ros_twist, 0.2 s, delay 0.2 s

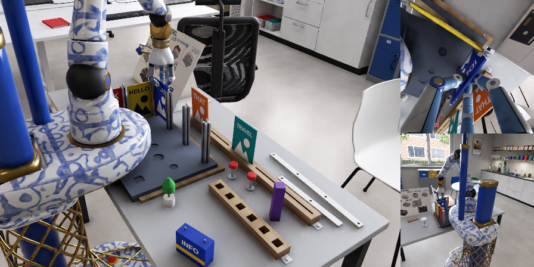R 362 179 173, -2 1 -100, 100 3 -2, 0, tips 0 -10 146, 4 4 145, -6 4 144. Base. Camera -171 -903 735, 46 71 -54, 84 -53 2

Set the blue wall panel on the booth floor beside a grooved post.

twist: {linear: {x: 0.001, y: -0.001, z: -0.008}, angular: {x: 0.00, y: 0.00, z: 0.00}}
gripper: {position: 0.006}
thumb: {thumb_x: 0.000, thumb_y: -0.056, thumb_z: 0.041}
index: {index_x: 0.061, index_y: 0.038, index_z: 0.064}
middle: {middle_x: -0.052, middle_y: 0.032, middle_z: 0.052}
cmd_vel: {linear: {x: 0.000, y: 0.000}, angular: {z: 0.00}}
